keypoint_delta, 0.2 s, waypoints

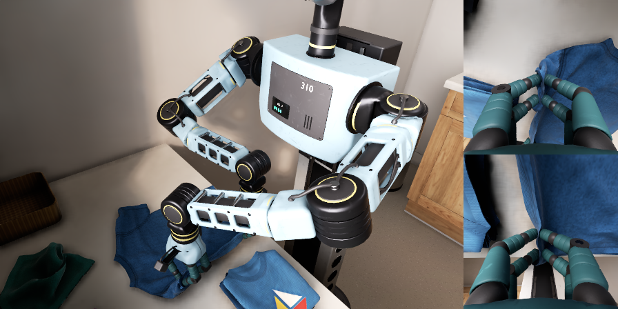R 65 723 691, 0 100 0, -61 0 79, 0, tips 19 -10 129, 19 5 127, -19 8 128, -19 -8 129. L -84 697 520, 0 100 0, -84 0 54, 1, tips 19 10 128, 19 -7 128, -19 -9 128, -19 7 128. Base. Camera 759, 1 56 83, 100 -3 0

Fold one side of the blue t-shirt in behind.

R497494503501501501501501501t500517491i500477485m500473483r500527483 L492488511504500498495500501t500484492i500525485m500526485r500475485 B500500500
